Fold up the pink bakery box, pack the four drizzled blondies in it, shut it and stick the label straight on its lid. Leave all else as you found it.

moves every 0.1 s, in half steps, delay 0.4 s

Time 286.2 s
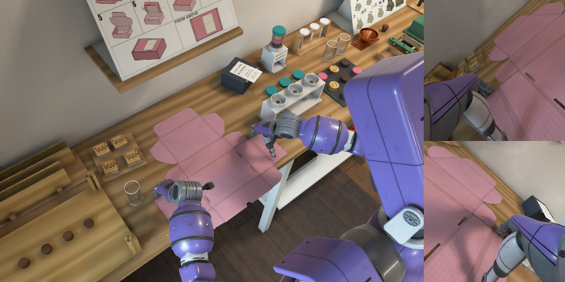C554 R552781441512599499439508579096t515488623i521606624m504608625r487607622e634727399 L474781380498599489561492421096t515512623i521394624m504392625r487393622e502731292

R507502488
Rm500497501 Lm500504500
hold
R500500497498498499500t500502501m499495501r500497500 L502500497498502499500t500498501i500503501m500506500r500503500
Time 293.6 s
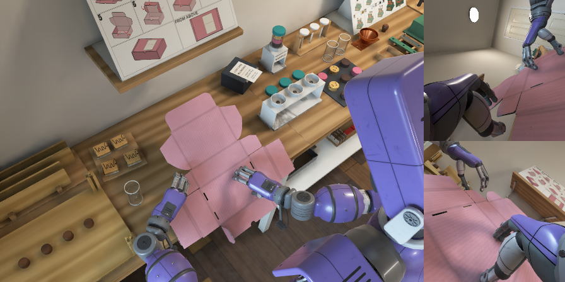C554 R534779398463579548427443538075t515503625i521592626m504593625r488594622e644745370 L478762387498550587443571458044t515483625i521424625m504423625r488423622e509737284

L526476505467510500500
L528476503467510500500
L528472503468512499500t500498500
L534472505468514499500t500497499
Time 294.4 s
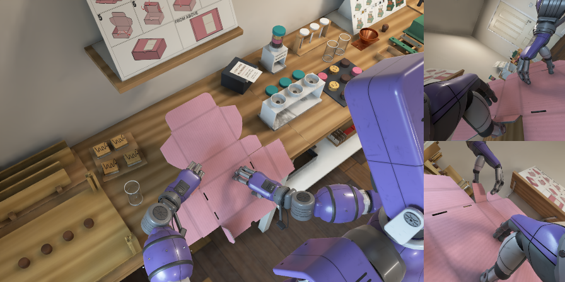C554 R534779398463579548428443538075t515503625i521592626m504593625r488594622e644745370 L489756389505577564438553441045t515484625i521424625m504423625r488423622e496725279

L545512547473510512500
L535522549479506512500
L525530549487502508500t501498500
L517526538493502502500
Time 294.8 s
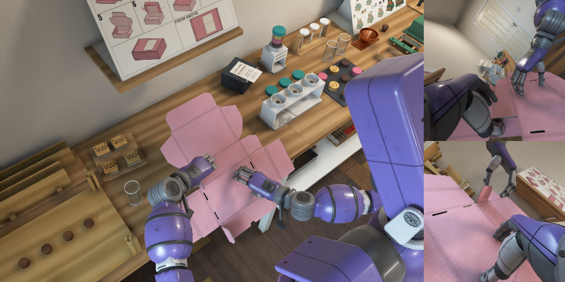C554 R534779398462579548428442538075t515503625i521592626m504593625r488594622e644745370 L499751392508591541430534437044t514483624i521424625m504423625r488423622e490718288

L507514518
hold
hold
hold
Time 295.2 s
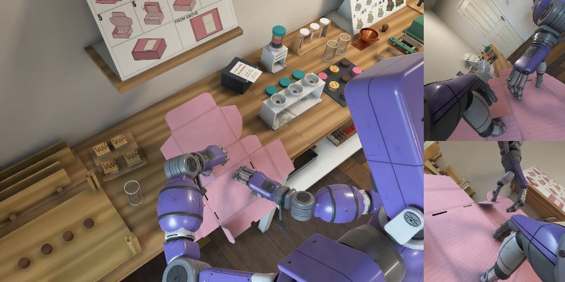C554 R534779398463579548427443538075t515503625i521592626m504593625r488594622e644745370 L507756401502597526425519437044t515483624i521424625m504423625r488423622e492717303

L484502491496500502500t499495500i500505500m500505500r500505500
L469504482491502506500t499496500e485482494
L461504475488502506500t499496500m500505500r500505500
L464504475488502506500t500497500i500505500m500505500r500505500
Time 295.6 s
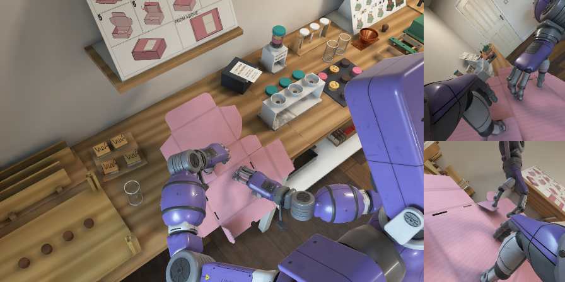C554 R534779398463579548427443538075t514503625i521592626m504593625r488594622e644745370 L508757403502597525424518437043t516482624i521424625m504423625r488423622e493717306

L465502476487504508500t500502500m500505500r500505500
L465504476487504508500t500502500i500505500m500505500r500505500
L465504476488502506500i500505500m500505500r500505500
L470504480489502504500i500505500m500505500r500505500
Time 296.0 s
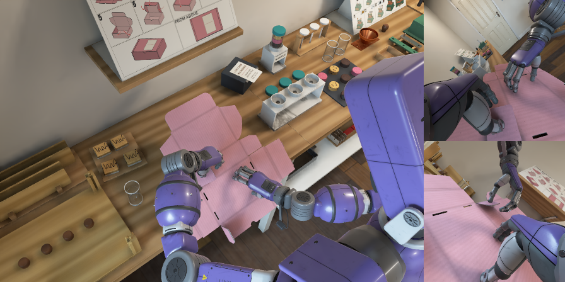C554 R534779398463579548427443538075t514503625i521592626m504593625r488594622e644745370 L502758399499598519423511437033t515477624i521429625m504429625r488428622e491714305

L481500488493502502500i500505500m500505500r500505500
L492500497i500505500m500505500r500505500
Li500505500m500505500r500505500
Li500505500m500506500r500505500
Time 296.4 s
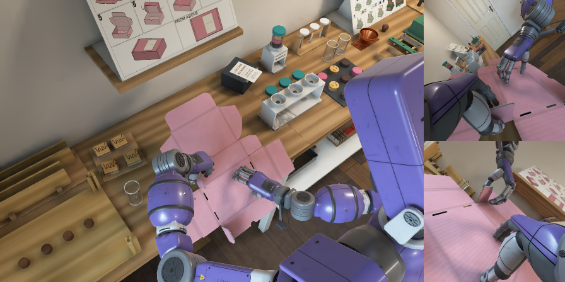C554 R534779398463579548427443538075t514503625i521592626m504593625r488594622e644745370 L495758393495599510422502438029t515479624i521435625m504435625r488434622e489711304

Li500505500m500506500r500505500
Li500505500m500506500r500505500
Li500505500m500505500r500505500
Lt500496500i500502500m500501500r500505500
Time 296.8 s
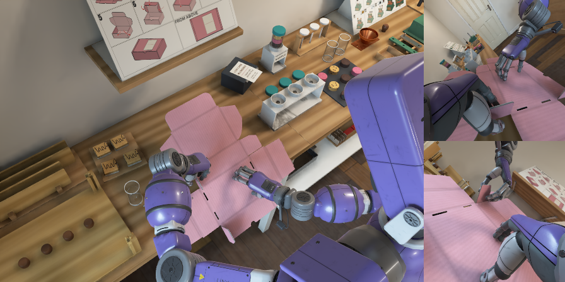C554 R534779398463579548427443538075t515503625i521592626m504593625r488594622e644745370 L493758392494599508421500439023t515479624i521441625m504441626r488441622e488710304

Lt501485498i500506498m500503498
Lt500495500i500503500m500501500
Lt500494500
Lt499496501
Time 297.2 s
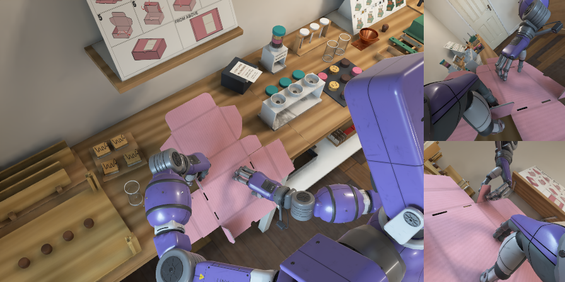C554 R534779398463579548427443538075t515503625i521592626m504593625r488594622e644745370 L493758392494599508421500439016t515479624i521447626m504448626r488447622e488710304

hold
hold
Lt502484495i499510496m501506497r500503499
Lt504470487i498519491m501510495r501505498
